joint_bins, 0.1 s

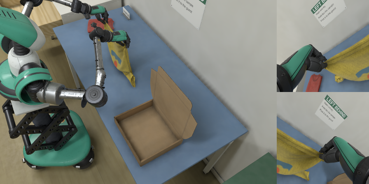R joints 98 44 -65 111 46 -86 60, 593 -119 300, 34 0 -94, 94 0 34, 0, tips 14 39 125, 21 52 126, 4 52 126, -13 47 122, -28 49 110. L joints 133 49 -105 112 62 -66 70, 593 137 298, 33 -1 -94, -94 1 -33, 0, tips 15 -36 125, 23 -50 126, 4 -49 127, -13 -47 122, -28 -49 110. Torso joints 201. Base. Camera 133 -1047 1194, 31 52 -80, 86 -50 1

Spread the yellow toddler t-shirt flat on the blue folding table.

131 124 129 121 127 130 124 0 128 128 128 128 128 128 128 128 128 128 128 128 128 128 128 129 125 130 122 127 129 125 0 128 128 128 128 128 128 128 128 128 128 128 128 128 128 128 128 128 128 128
